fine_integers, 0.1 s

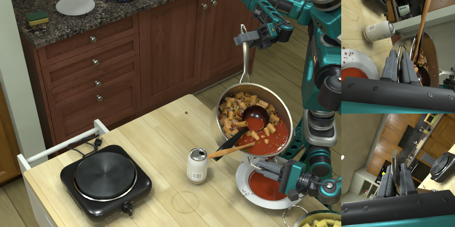R 362 97 381, 72 67 20, 54 -35 -77, 14. L 260 447 162, 90 -41 -12, -9 -46 88, 11. Camera 417 1428 1241, 9 -73 -67, -99 -15 2
36223,9699,38108,-14856,1097,-12334,1436,26004,44737,16179,17375,6089,11840,1149

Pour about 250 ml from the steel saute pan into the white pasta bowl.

36061,9767,38496,-14610,1149,-12253,47,25987,44258,16752,17286,5995,11783,0
